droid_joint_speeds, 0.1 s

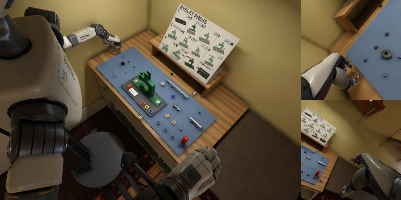R joints -38 69 63 134 86 -61 8, 420 -361 484, 32 12 -94, 88 32 34, 96, tips 15 -12 123, 21 106 124, 4 106 125, -13 107 122, -28 104 102. L joints -21 34 34 79 59 -49 -36, 346 620 52, 0 3 -100, -99 -13 0, 21, tips 15 -22 124, 15 -73 126, 6 -43 75, -10 -40 66, -22 -39 60. Torso joints 830. Base. Camera 266 -402 961, 19 48 -86, 96 -29 5

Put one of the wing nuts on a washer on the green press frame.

[0.00, 0.02, -0.01, 0.00, -0.01, 0.01, 0.02, 0.00, 0.000, 0.000, 0.000, 0.000, 0.000, 0.000, 0.000, 0.000, 0.000, 0.000, 0.000, 0.000, 0.000, 0.000, 0.000, 0.14, -0.03, -0.11, -0.29, 0.07, 0.14, -0.21, 0.78, 0.000, 0.000, 0.000, 0.000, 0.000, 0.000, 0.000, 0.000, 0.000, 0.000, 0.000, 0.000, 0.000, 0.000, 0.000, 0.000, 0.000, 0.000, 0.00]
